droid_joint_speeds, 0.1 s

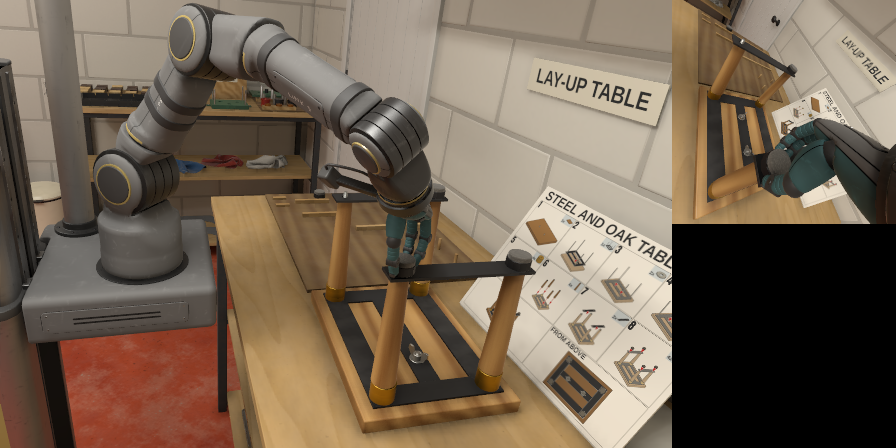R joints 38 27 -22 81 47 81 -106, 404 -291 260, 0 0 -100, 80 60 0, 31, tips 13 17 105, 20 61 106, 5 60 105. Torso joints 583. Base. Camera 119 -835 571, 30 87 -40, 95 -29 9

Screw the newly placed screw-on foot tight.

[-0.49, -0.82, -0.25, 1.15, -0.01, -1.57, 1.43, 0.83, 0.010, 0.123, -0.049, -0.009, -0.062, -0.019, 0.000, -0.056, -0.029, 0.000, 0.000, 0.000, 0.00]
